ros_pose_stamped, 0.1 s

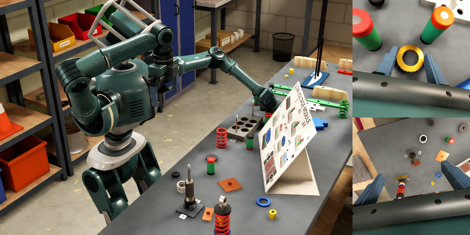R 322 -143 437, 0 0 -100, 0 100 0, 110. L 412 689 20, 1 71 -71, 100 -2 0, 52. Base. Camera 1084 -1223 1067, -49 73 -48, 84 54 -3
right_pose: {position: {x: 0.3218, y: -0.1432, z: 0.4374}, orientation: {x: 0.000, y: 1.000, z: 0.000, w: 0.000}}
right_gripper: {position: 0.1100}
left_pose: {position: {x: 0.4123, y: 0.6894, z: 0.0199}, orientation: {x: -0.659, y: -0.647, z: -0.273, w: 0.269}}
left_gripper: {position: 0.0517}
base: {forward: 0.0000, left: 0.0000, turn_left: 0.000}

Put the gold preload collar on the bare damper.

left_pose: {position: {x: 0.4127, y: 0.6876, z: 0.0374}, orientation: {x: -0.665, y: -0.641, z: -0.275, w: 0.266}}
left_gripper: {position: 0.0459}
base: {forward: -0.0001, left: 0.0001, turn_left: 0.000}
